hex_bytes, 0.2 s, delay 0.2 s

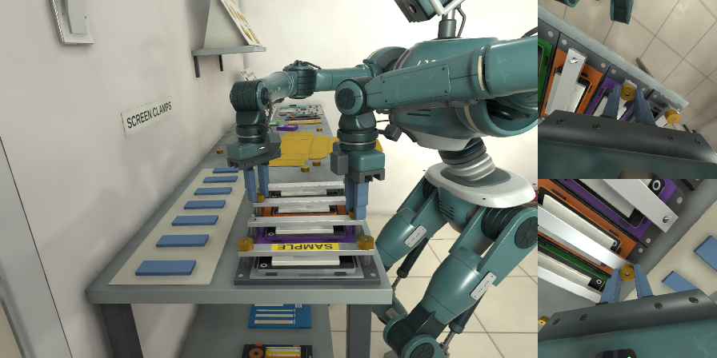R -42 288 718, 1 100 0, -73 1 -68, 23. L 144 287 607, 0 100 1, 25 1 -97, 23. Base. Camera 343, -2 34 94, 100 7 0

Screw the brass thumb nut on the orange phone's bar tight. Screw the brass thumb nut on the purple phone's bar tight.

800800800801805DA1E0B7F88078028087FADA2E0B800800800
